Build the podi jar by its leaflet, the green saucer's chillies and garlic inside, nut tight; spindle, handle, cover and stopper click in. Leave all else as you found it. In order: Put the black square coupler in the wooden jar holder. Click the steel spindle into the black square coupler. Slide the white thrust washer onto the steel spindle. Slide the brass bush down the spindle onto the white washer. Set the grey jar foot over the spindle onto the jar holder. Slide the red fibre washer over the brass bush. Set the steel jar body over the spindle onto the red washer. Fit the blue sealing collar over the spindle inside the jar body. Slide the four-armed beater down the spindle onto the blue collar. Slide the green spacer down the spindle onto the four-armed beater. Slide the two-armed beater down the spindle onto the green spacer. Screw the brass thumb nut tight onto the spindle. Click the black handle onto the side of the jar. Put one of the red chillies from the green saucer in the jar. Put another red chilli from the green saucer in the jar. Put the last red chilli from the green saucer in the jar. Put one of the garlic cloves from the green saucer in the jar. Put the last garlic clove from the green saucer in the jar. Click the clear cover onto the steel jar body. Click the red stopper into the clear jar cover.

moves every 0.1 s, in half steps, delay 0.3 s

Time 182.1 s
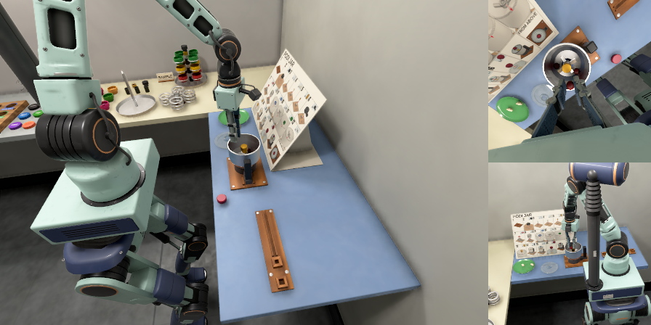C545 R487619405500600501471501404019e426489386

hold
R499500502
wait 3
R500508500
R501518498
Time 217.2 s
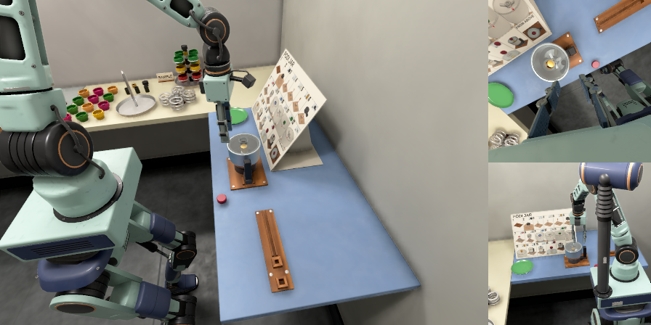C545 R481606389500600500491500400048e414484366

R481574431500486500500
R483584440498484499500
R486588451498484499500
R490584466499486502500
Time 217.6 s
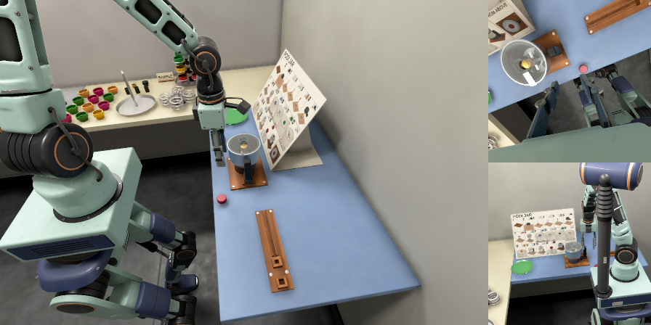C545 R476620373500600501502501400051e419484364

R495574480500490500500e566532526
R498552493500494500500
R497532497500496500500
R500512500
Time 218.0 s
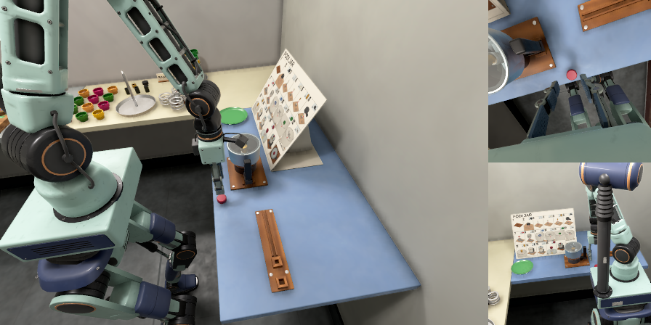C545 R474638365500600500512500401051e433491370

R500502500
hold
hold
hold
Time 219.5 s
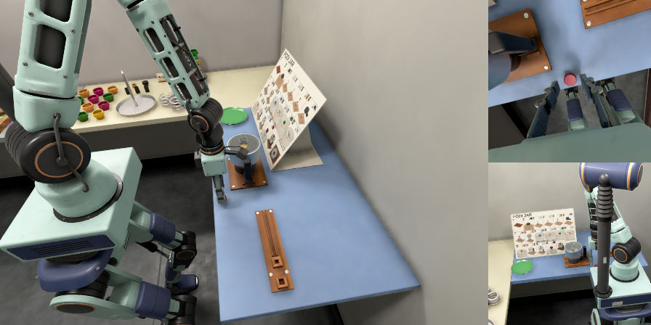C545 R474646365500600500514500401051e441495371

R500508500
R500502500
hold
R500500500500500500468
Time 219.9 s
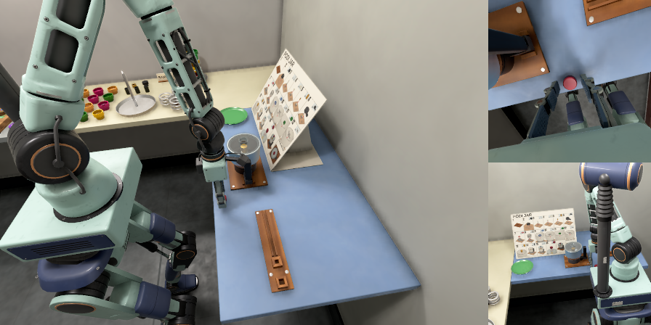C545 R474651365500600500514500401051e446497371

hold
hold
hold
hold
hold
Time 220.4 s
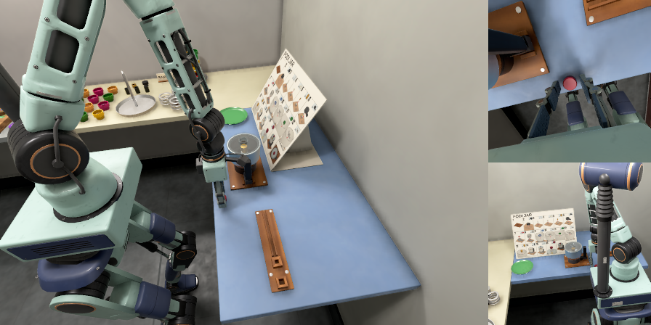C545 R474651365500600500514500401037e446497371

hold
hold
hold
hold
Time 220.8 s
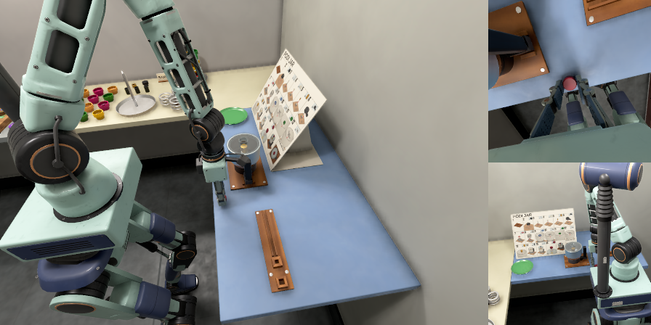C545 R474651365500600500514500401030e446497371

R500488500
R500474500
R501454502
R504434507
R508416517500500500500
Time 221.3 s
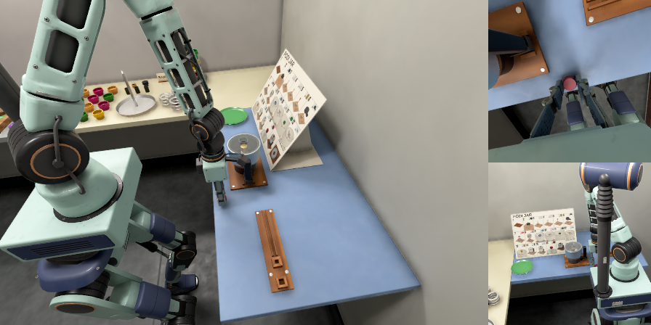C545 R474649365500600500514500401030e443496371

R514406526
R520408541e429474486
R529418555
R537434570
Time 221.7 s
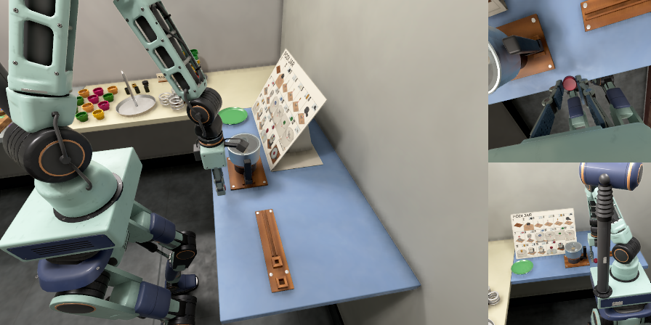C545 R475633368500600501514501401030e427487367

R543450580
R547460589
R546468591
R541482581
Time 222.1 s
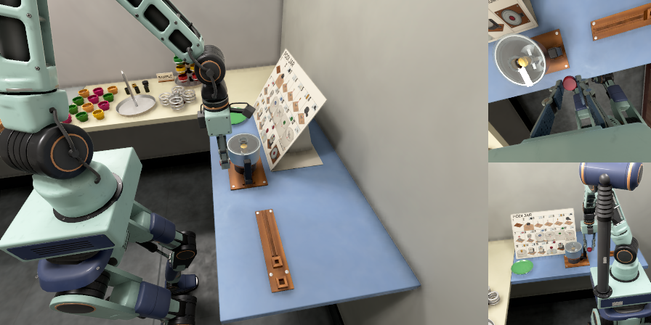C545 R481618378500600500514500401030e420486367

R534496567e513528545
R522508541
R511514521
R502510507
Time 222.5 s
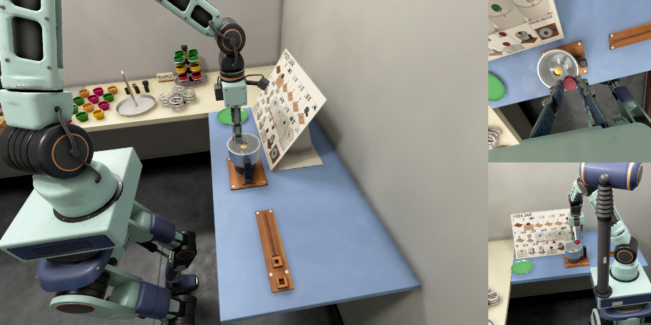C545 R491611397499600499514500401030e422491376

hold
hold
hold
R502508499
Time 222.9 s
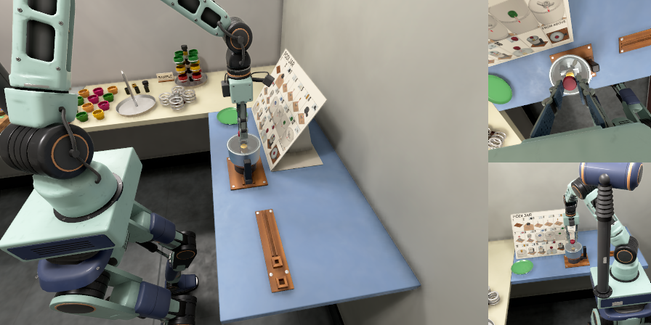C545 R494613403500600500514500401030e424494381

R503518497
R502522499
R500522500
R498522499
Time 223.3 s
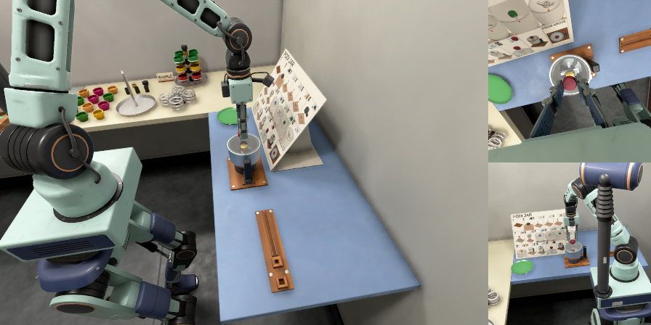C545 R494614403500600500514500401030e424494382

R500522500
R500524500
R500532500
hold
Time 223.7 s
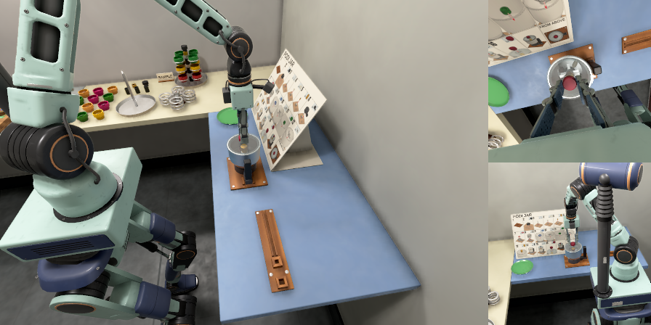C545 R494618403500600500514500401030e426496383

hold
R500524500
R500514500
R500506500
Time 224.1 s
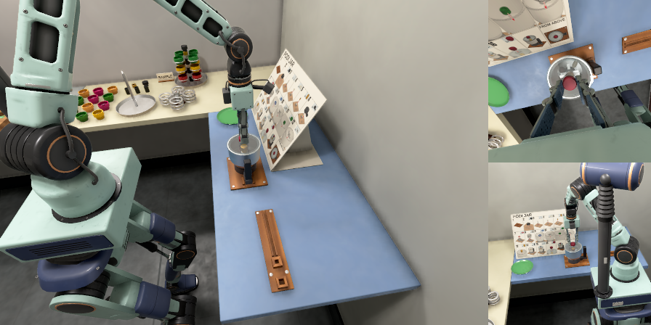C545 R494618403500600501514501401030e427496384

R500498500
R500496500
hold
hold
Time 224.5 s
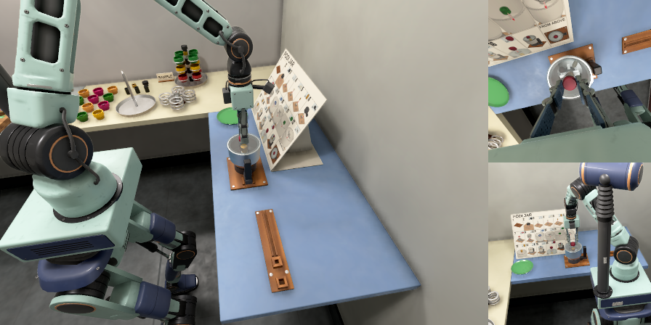C545 R494618403500600500514500401030e426496383

R500496500
R500494500
hold
hold
hold
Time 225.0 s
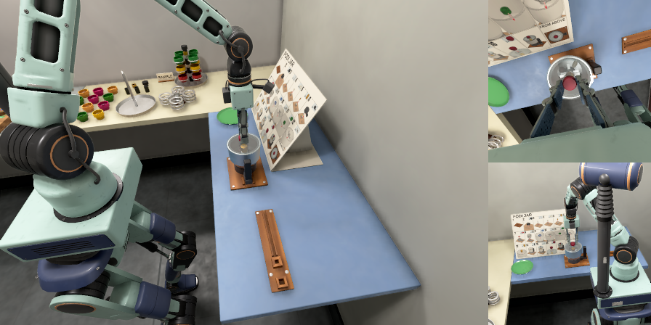C545 R494618403500600500514500401030e426495383

R500502500
R500506500500500500514
hold
hold
hold
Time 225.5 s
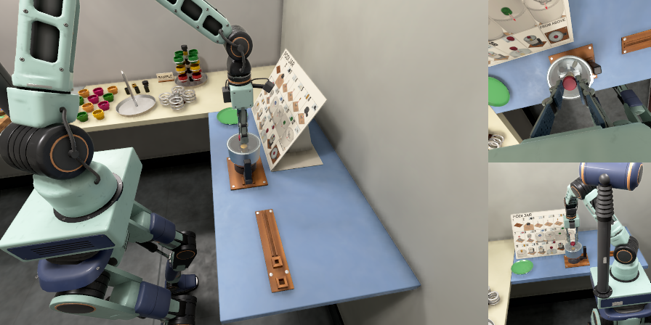C545 R494617403500600500514500401030e426495383

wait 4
R501502498
hold
hold
hold
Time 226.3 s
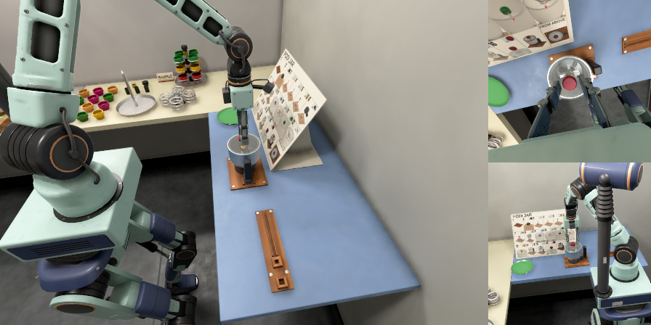C545 R494618403500600500514500401044e426496383

R498490499
R498478499
R498456499
R495438497500500500530e473478476
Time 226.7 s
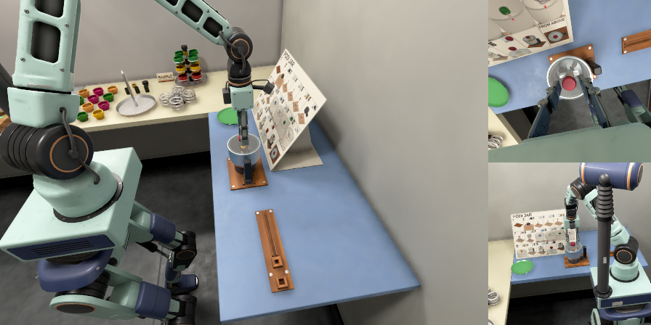C545 R494617402500600500514500401044e426495383

R481424487
R468420479
R463428474
R463446474
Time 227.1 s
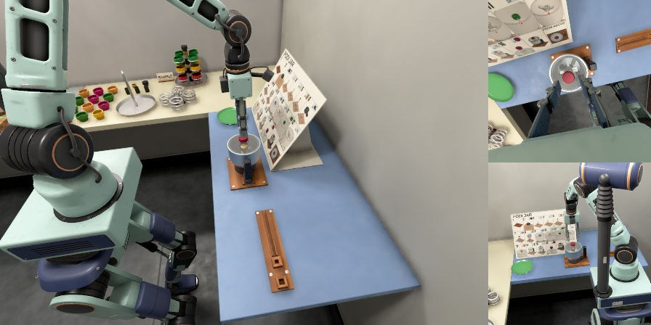C545 R493607402500600501514501401048e422492379

R472464480
R483478487
R493492494
hold
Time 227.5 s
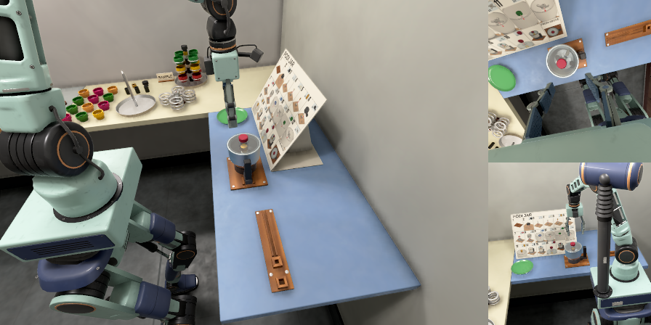C545 R485593396500600501514501401074e414484364

R500500500
hold
hold
hold
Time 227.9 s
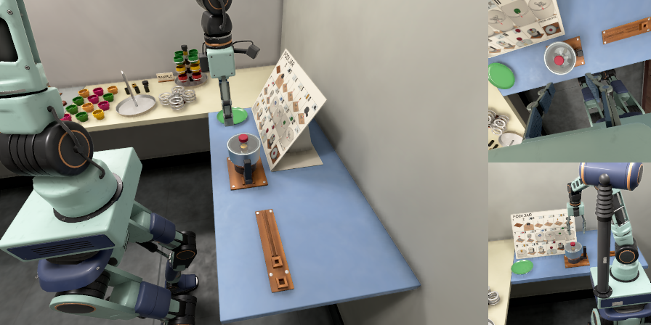C545 R484591395500600500514500401074e413482360

hold
hold
hold
hold
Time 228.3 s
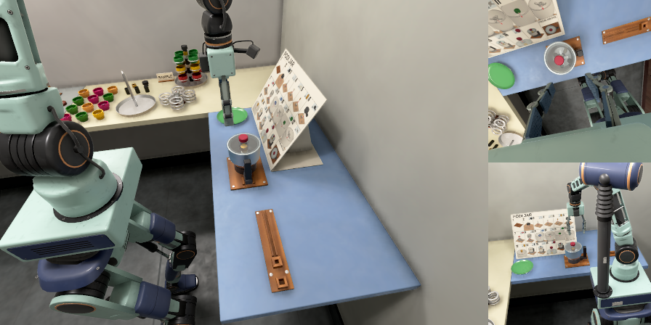C545 R484591395500600500514500401074e413482360

hold
hold
hold
hold
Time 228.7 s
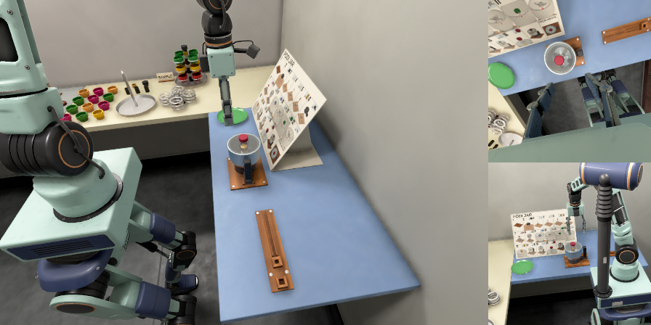C545 R484591395500600500514500401074e413482360

done
